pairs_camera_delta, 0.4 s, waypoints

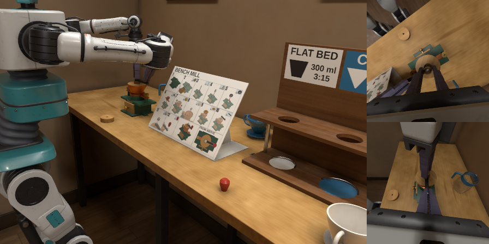R -176 -208 1425, -37 48 79, 86 -13 49, 4. L -234 -231 1491, -3 94 34, -28 -34 90, 32. Base. Camera 492, 3 -94 -34

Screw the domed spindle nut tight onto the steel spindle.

R: position x=+0 y=+0 z=+0 grip=-4 | L: position x=+0 y=+0 z=+0 rotation rx=+1.3 ry=-45.0 rz=-16.4 | base forward=+0 left=+0 turn_left=+0.0
